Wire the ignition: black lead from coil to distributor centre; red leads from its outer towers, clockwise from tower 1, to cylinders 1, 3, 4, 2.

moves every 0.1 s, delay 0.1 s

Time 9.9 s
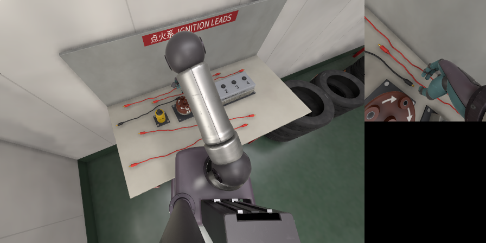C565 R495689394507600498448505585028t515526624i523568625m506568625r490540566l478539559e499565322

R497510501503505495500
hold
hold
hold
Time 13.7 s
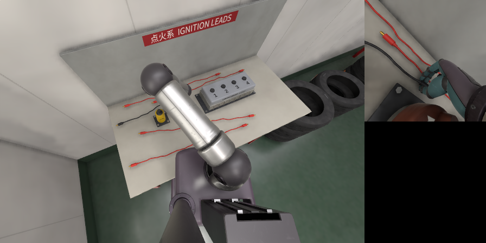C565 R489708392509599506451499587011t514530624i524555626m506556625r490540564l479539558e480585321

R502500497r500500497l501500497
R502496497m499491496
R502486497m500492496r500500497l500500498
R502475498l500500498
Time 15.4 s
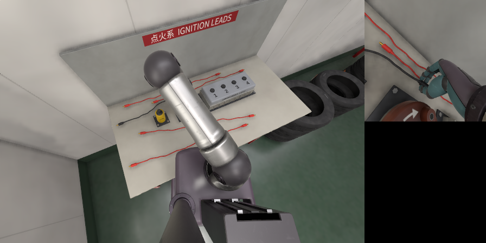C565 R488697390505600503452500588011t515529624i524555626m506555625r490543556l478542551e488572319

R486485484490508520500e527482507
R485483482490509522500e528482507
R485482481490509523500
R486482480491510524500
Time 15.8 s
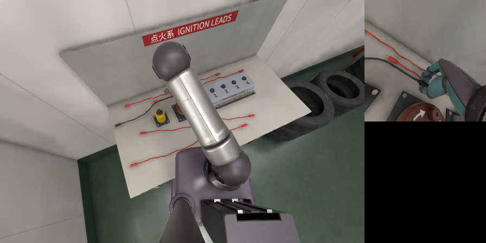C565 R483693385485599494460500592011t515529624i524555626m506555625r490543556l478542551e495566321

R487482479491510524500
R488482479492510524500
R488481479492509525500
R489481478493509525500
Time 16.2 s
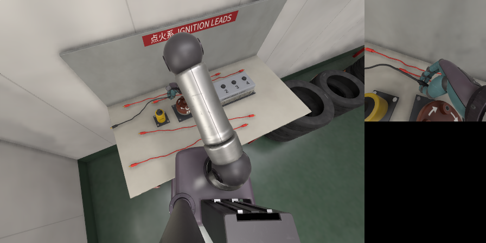C565 R478688379461591488470500595011t515529624i524555626m506555624r490543556l478542551e502563322

R490481478494509525500
R491481477494510525500e513498505
R491481477495510525500
R492481477496510525500
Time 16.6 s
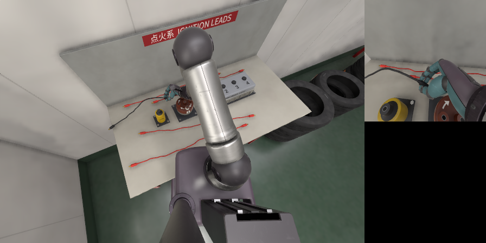C565 R473682373438577487479499598011t515529624i524555626m506555624r490543556l478542551e507562324

R492481476496509525500
R493481476497509525500
R493481475497509526500
R493481475498510526500
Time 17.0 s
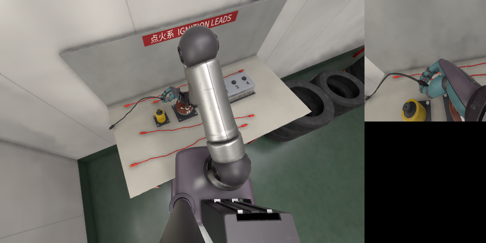C565 R470675366419558492489500599011t515529624i524555626m506555624r490543556l478542551e510563326

R493482474499510526500
R494482474500510526500e505521517
R495484473500509525500t502516496m500494498
R497486474501509524500t502517495i498491497m500493497
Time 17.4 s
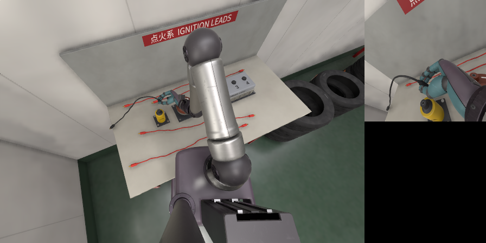C565 R467669359406535500500499600011t515529624i524555626m506555624r490543556l478542551e512568331

R499489476501508521500t502519494
R500492481501506517500m499492496
R502495486501505512500i498490496
R502497491501503508500
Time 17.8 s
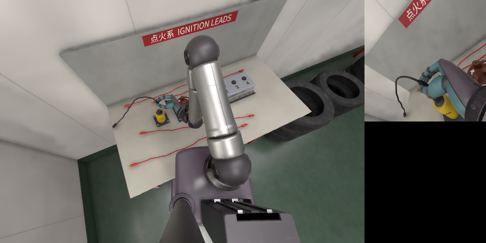C565 R466665353401514508508500600010t515530624i524555626m507555625r490543556l478542551e514576336

hold
hold
hold
hold
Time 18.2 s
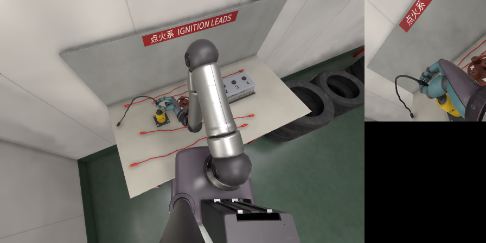C565 R466665351401509510510499599010t514530624i524555626m506555625r490543556l478542551e514578337

hold
hold
R501505499
R501510498499499501500
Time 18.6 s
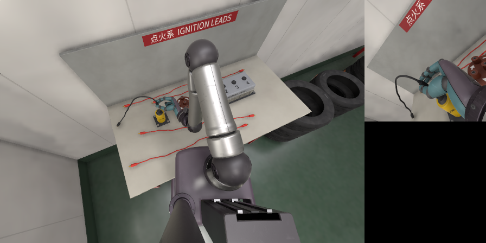C565 R466665351401509510510499599010t514530624i524555626m506555625r490543556l478542551e514579337

R501517498498499501500
R501521498497499501500
R501520498498500501500t502516495i498492497m499493497
R501516498t502513497i499494498m499494498
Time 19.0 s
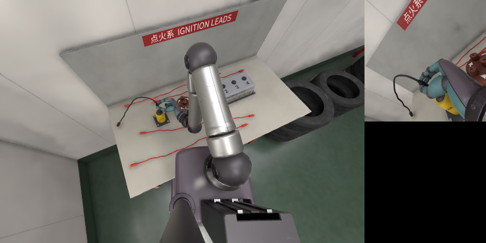C565 R466670351401509509509502600010t514530624i524555626m506555625r490543556l478542551e514584340

R501512498
R501509499
R501507499t502514496
R501505499
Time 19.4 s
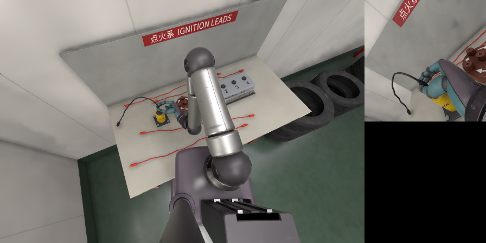C565 R466673351401508509509502600010t516530625i525556626m505555625r490543556l478542551e513588341

Rt499515496i497491497m500494497
Rt498516495i497489496m500493496
Rt498517494i497487495m500492495
Rm500492496
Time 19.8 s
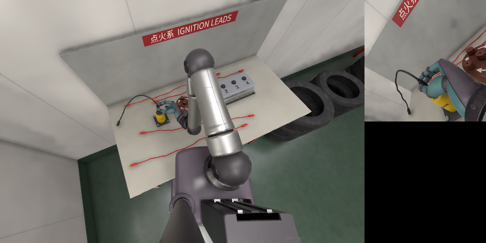C565 R466674351401507509510502600010t517531624i525557627m506555625r490543556l478542551e513589341

hold
Rt497517494
hold
hold
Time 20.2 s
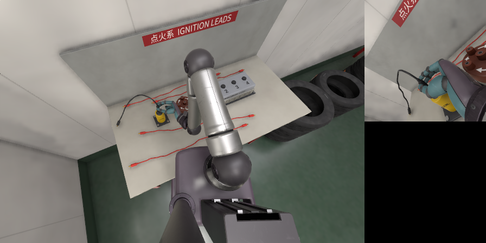C565 R466674351401507509510502600009t517531624i526556626m507555625r490543556l478542551e513589342

R502500498e497497499
R502497498e498495498
R501494498e498491497
R501492499e499491496
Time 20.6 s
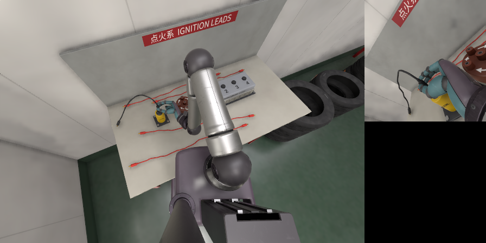C565 R466674351401508509510502600009t516531624i526555626m507555625r490543556l478542551e513588341

R501492499i496490496
Rt499512497i497494498m499494498
hold
Rm499494497
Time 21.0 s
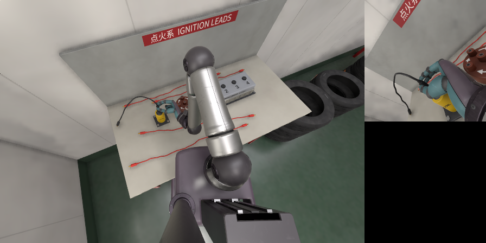C565 R466671351401508509509502600010t514530624i525555626m506555625r490543556l478542551e513586340

Rt501513496
hold
hold
hold
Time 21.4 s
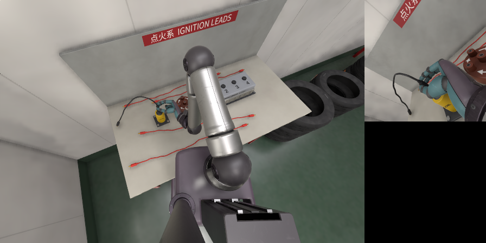C565 R466671351401508509509502600010t514530624i524555626m505555625r490543556l478542551e513586340

hold
hold
R500500499
R500501500501500500500
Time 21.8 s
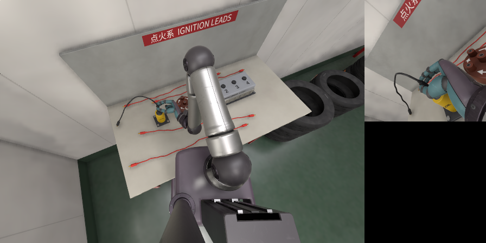C565 R466671351401508509509502600010t514530624i524555626m505555625r490543556l478542551e513586340

R499502500
R499504500502500500500
R499505500
R500506499
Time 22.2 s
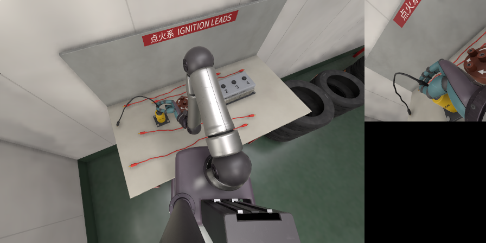C565 R465672351401508509509501600010t514530624i524555626m505555625r490543556l478542551e512587340

R501505499
R501504499
hold
R501502499t501514496i498492497m500493497
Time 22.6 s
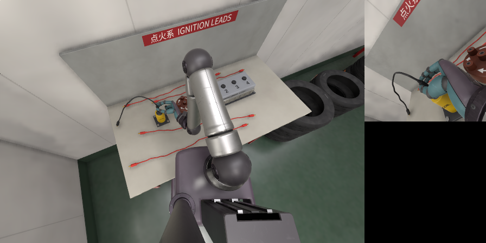C565 R465674351401508509509500600010t515530624i524555626m505555625r490543556l478542551e512589341

Rt501515495i498491496
Rt500517495i497490496m500492496
Rt500518495i497489496
hold
